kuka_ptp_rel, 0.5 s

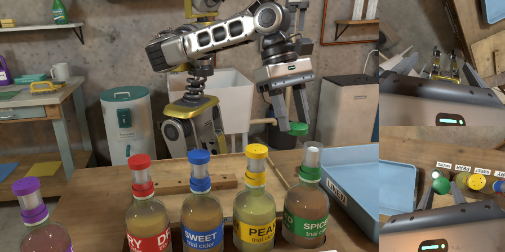R joints 93 59 -76 65 -108 87 32, 570 -495 302, 34 -17 -93, -47 -88 -1, 42. L joints 137 33 -106 98 -51 97 -119, 383 128 427, 0 0 -100, 0 -100 0, 110. Torso joints 472. Base. Camera 717 -1050 529, -55 74 -38, 82 57 -5

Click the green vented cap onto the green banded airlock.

R: PTP_REL {A1 0.01, A2 -7.19, A3 -0.15, A4 -12.32, A5 -0.44, A6 -2.93, A7 -6.22}
R: GRIP(26.2)
